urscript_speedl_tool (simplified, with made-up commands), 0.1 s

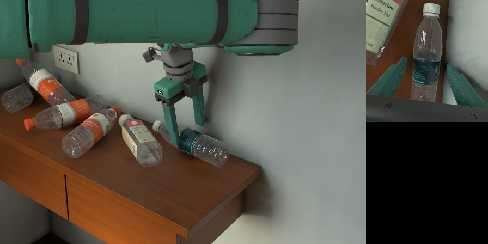R 37 549 1053, 16 97 20, 68 -25 69, 79. Camera 614, 2 45 89, 100 -5 0

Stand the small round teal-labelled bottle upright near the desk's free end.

speedl(in_tool([-0.015, -0.002, 0.026, 0.03, -0.01, -0.05]), a=5)
rq_move(97)
